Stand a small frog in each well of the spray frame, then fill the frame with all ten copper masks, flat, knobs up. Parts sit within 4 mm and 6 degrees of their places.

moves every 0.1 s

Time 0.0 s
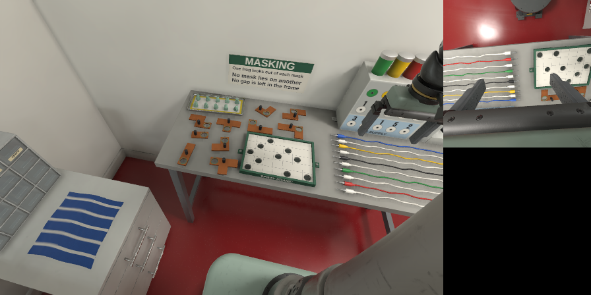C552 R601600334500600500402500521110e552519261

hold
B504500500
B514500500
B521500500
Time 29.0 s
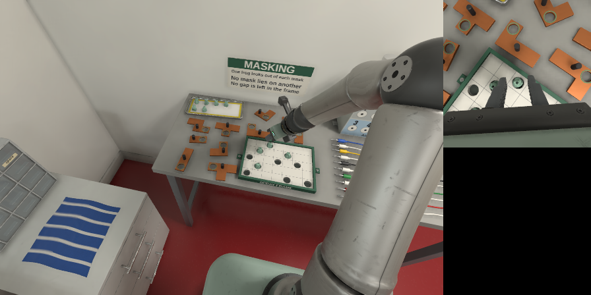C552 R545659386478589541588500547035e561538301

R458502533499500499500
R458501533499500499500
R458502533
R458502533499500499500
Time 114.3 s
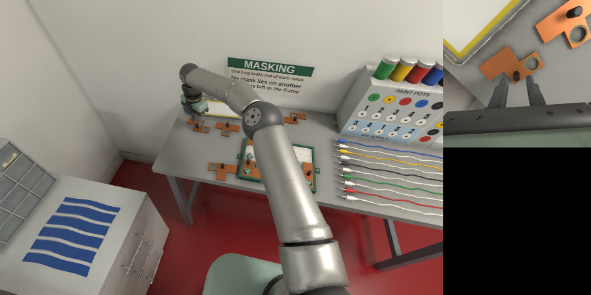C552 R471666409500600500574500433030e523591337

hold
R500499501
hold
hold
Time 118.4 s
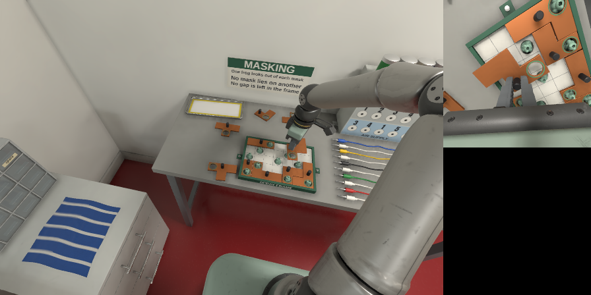C552 R567659370500600500438500422012e580545300

R520513492500506500500
R509509496500503499500
R503503499
hold
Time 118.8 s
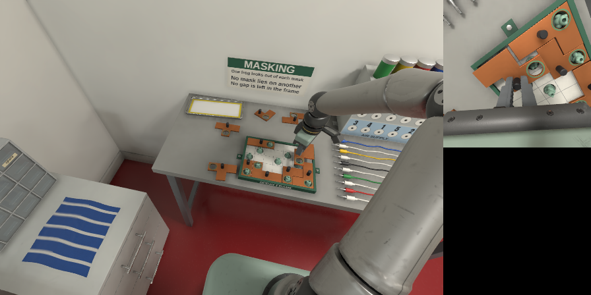C552 R572663368500600500433500426012e582545300

hold
R500507500
R500514500500499501500
R500514500
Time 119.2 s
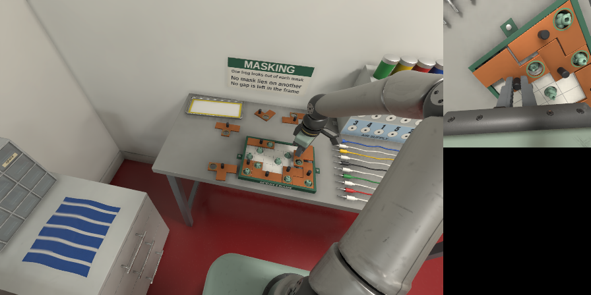C552 R572666368500600500433500425012e582547301

R501510500
R502506499
R503503498500500499513
hold
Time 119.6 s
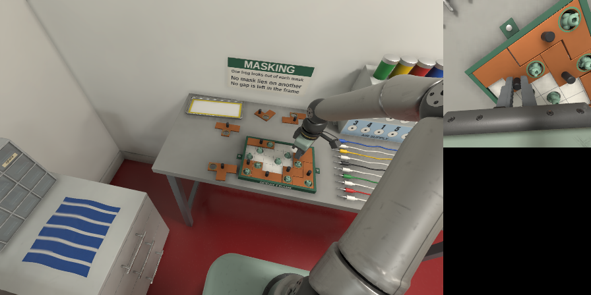C552 R573669368500600500434500425013e583548302

R502500499500500500500
hold
R500497500
R499481500
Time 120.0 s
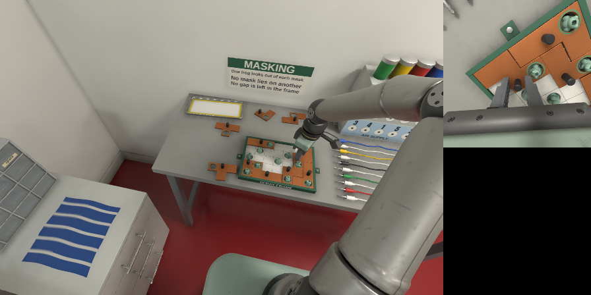C552 R573668367500600500433500425025e583548302

R498466503500500500505
R492470518501502501500
R484484536501503502500
R479495545501504502500
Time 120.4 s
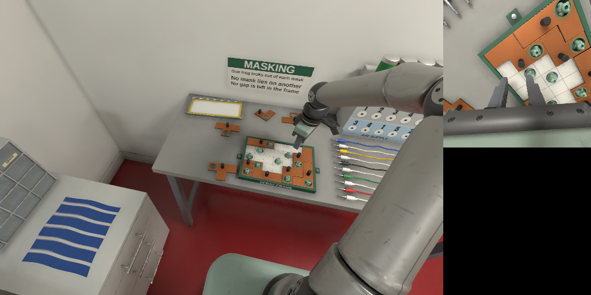C552 R570657376499600501432500427030e580546302

R478501548502504502500
R478503549503504502500e493527531
R478503549503504502500
R478503548503504502500
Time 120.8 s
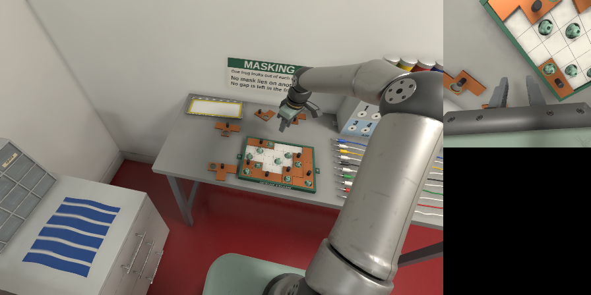C552 R560658397496600504427500431030e576558315

R478504549502504502500
R478504549502503502500
R478504549503503502500
R478504548504504501500
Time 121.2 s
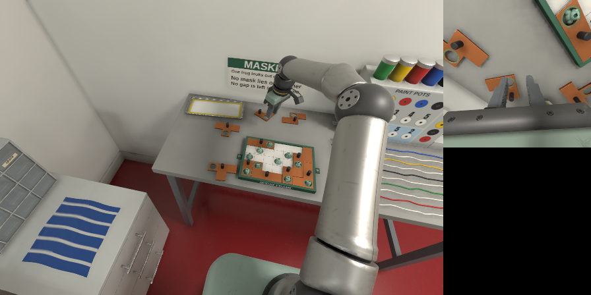C552 R550659418493599507424499435030e567574329

R480507546503504501500
R485513534502503501500
R491517521
R496510510
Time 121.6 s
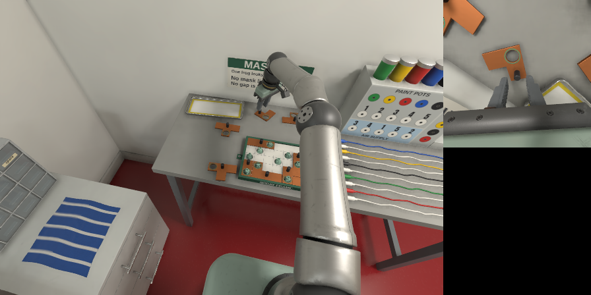C552 R543664433492599510421500439030e555593338

R499503504501500500500
hold
R501500500
hold
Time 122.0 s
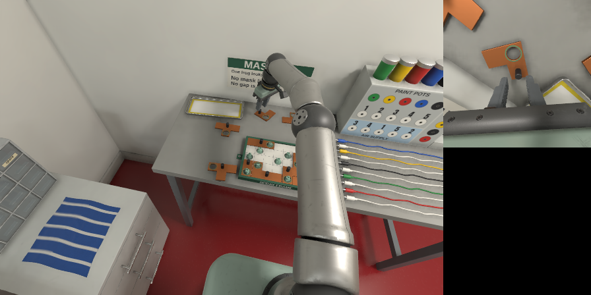C552 R543665434492599511421500439030e554594338

hold
R500508499
R499516499
R499517499
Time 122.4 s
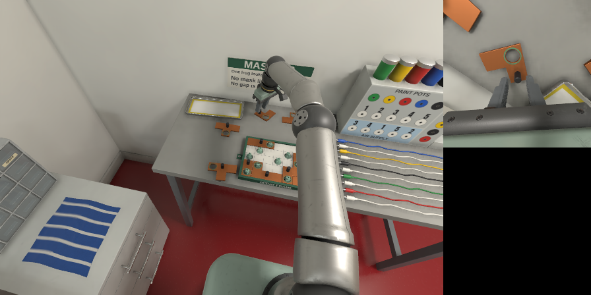C552 R543669434492599511421500439030e554595338

R499513500
R500507500
hold
hold
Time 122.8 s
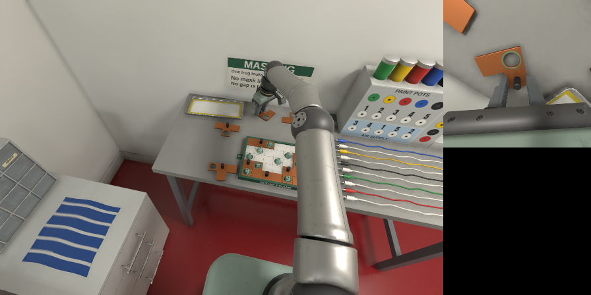C552 R542672434492599511421500439030e554597339

R500500500500500500470
hold
hold
hold
R500496500
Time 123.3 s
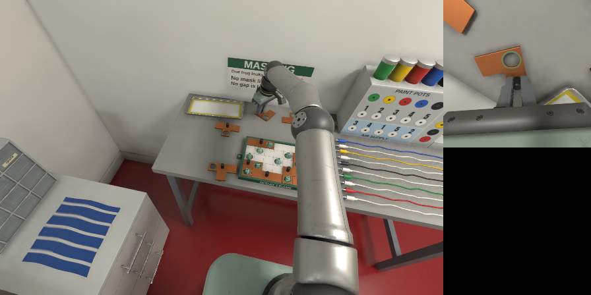C552 R542672434492599511421500439012e554597339

R500481500
R500465498500501500500
R497466489500508500500
R494477479500515500500
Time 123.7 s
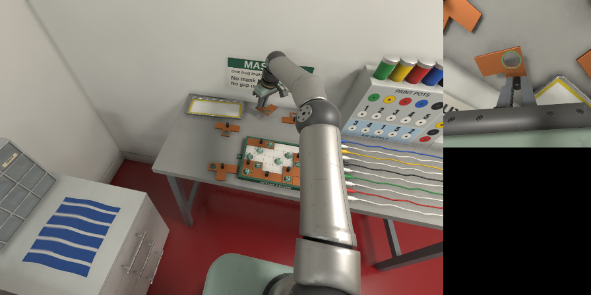C552 R542661432492599512418500443012e556587336

R492487470500518500500e514452480
R491494466500518500500e510456479
R491499465499518501500
R491500465499518500500
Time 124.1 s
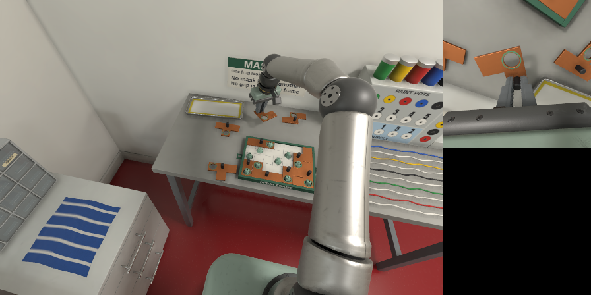C552 R538657418495599514405500468012e560567327

R491500465499518500500
R490500465499519500500
R491500466500519500500
R491500466500518500500
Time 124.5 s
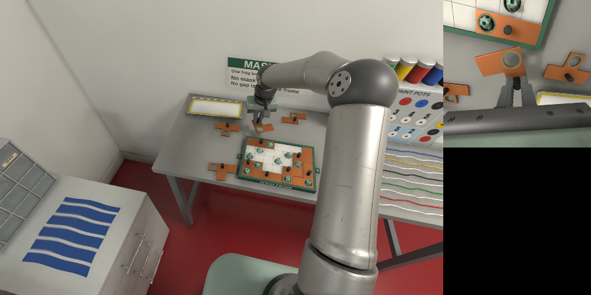C552 R534658403499599514400500496012e556553319

R491499465499518500500
R491500465499518500500
R491501466500518500500
R491504467500517500500
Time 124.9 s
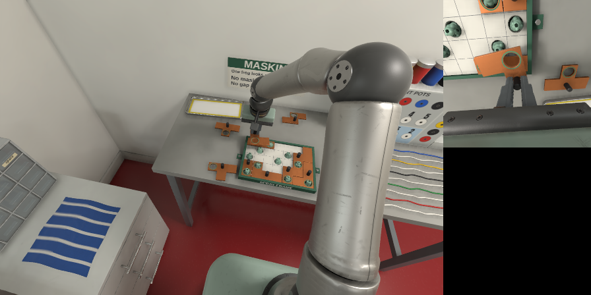C552 R530658387503599514403500523012e549543311

R493509473499513500500
R495513480499508500500
R497509490
hold
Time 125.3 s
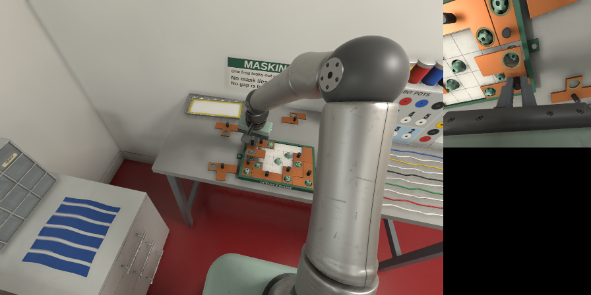C552 R528662378505599513407500536012e544541308

R500500500
hold
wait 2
R500507500
R500514500
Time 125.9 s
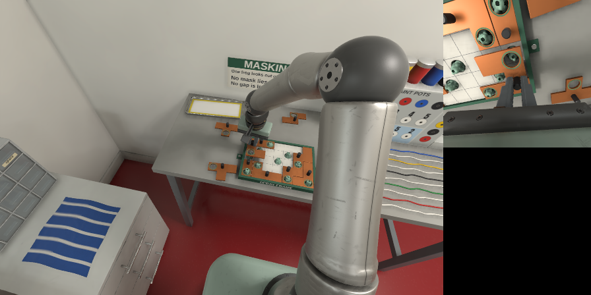C552 R528663378505599513407500536012e544541309

R500514500
R499510499
R498506499
R496503500500500500513
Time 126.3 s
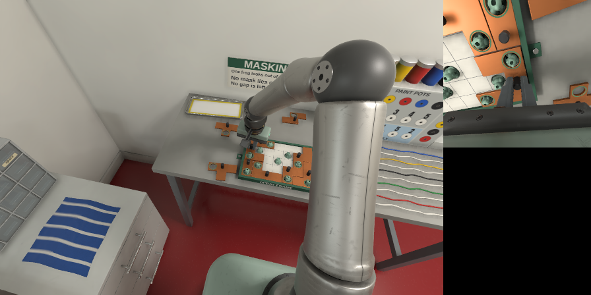C552 R527668378505599513407500536012e543544312

R497501500
hold
hold
R500497500
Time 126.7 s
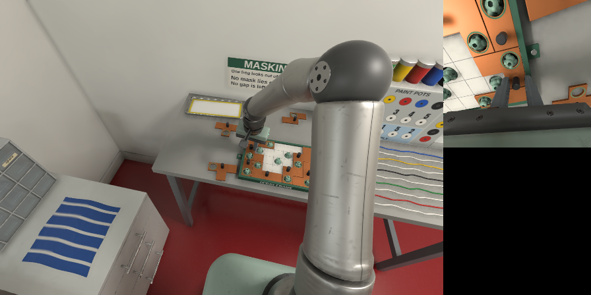C552 R527668378505599513407500536025e543544312

R500481500e506491491
R499467502500500500505e507486485
R492471514499498500500
R482485528497496501500
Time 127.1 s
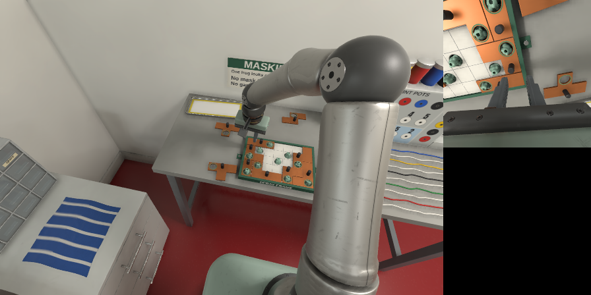C552 R524657382504599512406500534030e544541309

R477497535495495502500
R476503537495495502500
R475506538496495501500
R475507538496495501500
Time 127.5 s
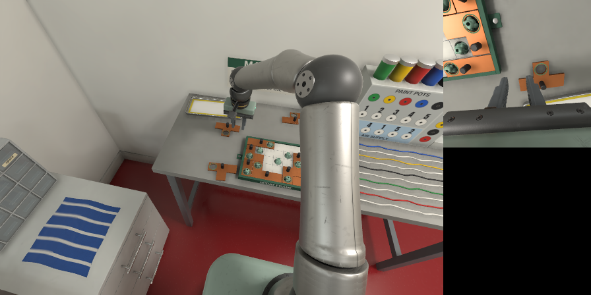C552 R513659398502600504404500527030e542554321

R476508536497495501500
R479511534497496501500
R484514524498497501500
R491516514
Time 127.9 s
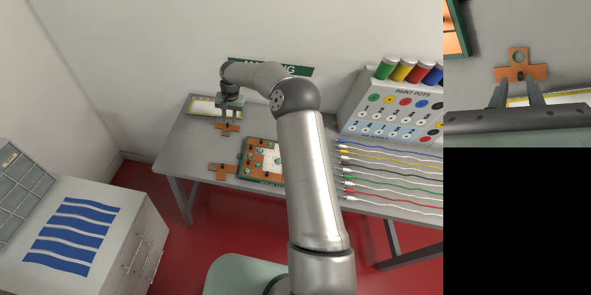C552 R505664411500600499402500521030e535571331

R496509507
hold
hold
hold
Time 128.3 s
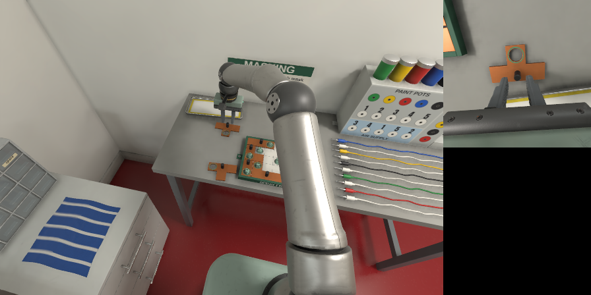C552 R505666412500600500402500521030e534574333

R500508500
R500516499
R499517499
R499513499
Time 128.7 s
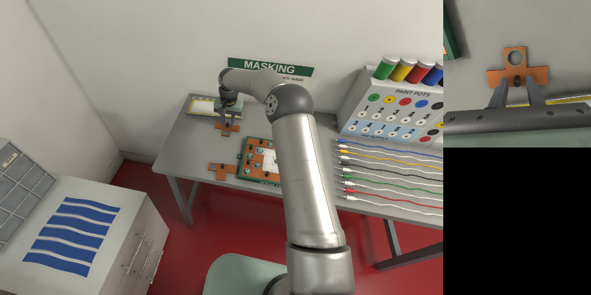C552 R504671412500600500402500521030e534576334

R500507500
hold
hold
R500500500500500500470
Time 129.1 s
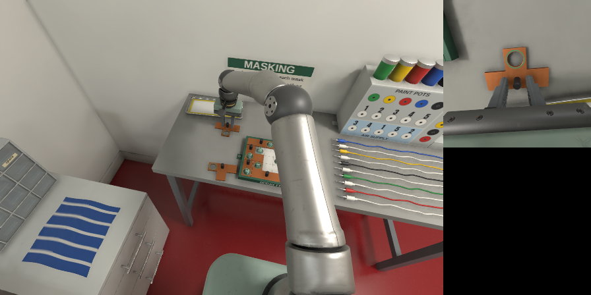C552 R504672412500600500402500522030e534577334

hold
hold
hold
R500497500
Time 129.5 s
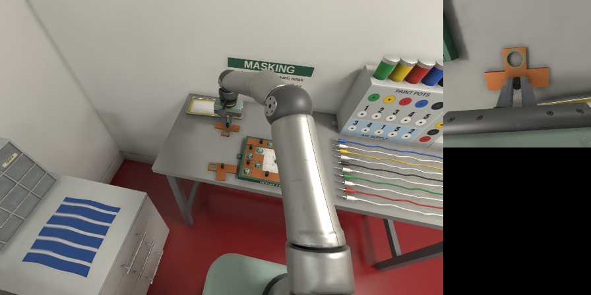C552 R504672412500600500402500521012e534577334

R500481500
R503465498
R515465491
R530476484e524470486
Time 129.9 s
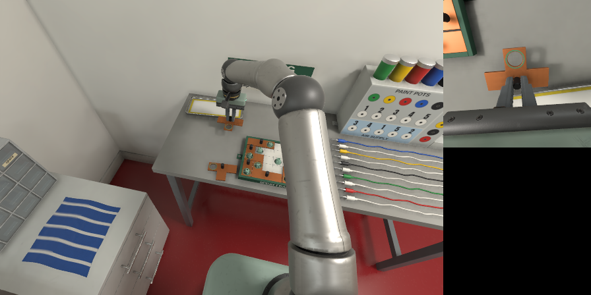C552 R509660409500600501402500522012e536569330

R540488479e530472485
R544496477
R545499476
R545499475
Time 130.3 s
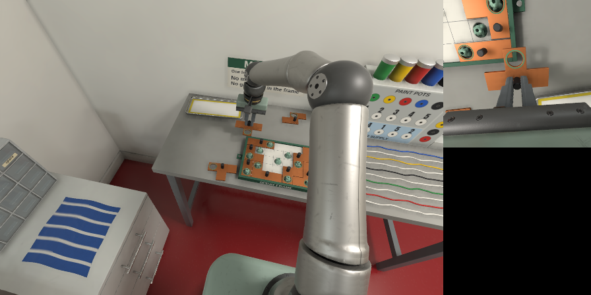C552 R528658399500600501402500521012e549557323

R545500475
R545500476
R546500476
R545500476
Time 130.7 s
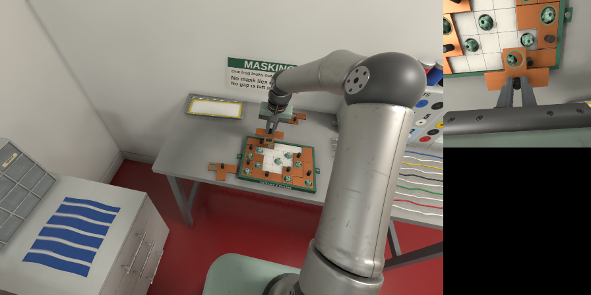C552 R548658388500600501402500521012e559549315

R544501476
R542503478e523493485
R532509483
R520513489
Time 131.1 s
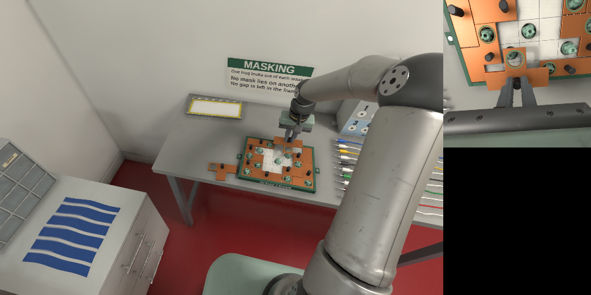C552 R564661380500600500402500521012e568546308

R508509495
hold
R500500500
hold
R500501500
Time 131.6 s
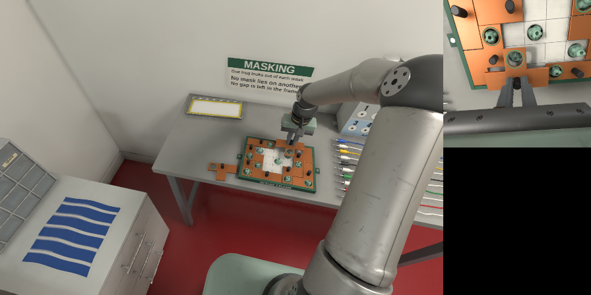C552 R566663379500600500402500521012e570547308

R500507501
R500513501
R500513500
R500510500
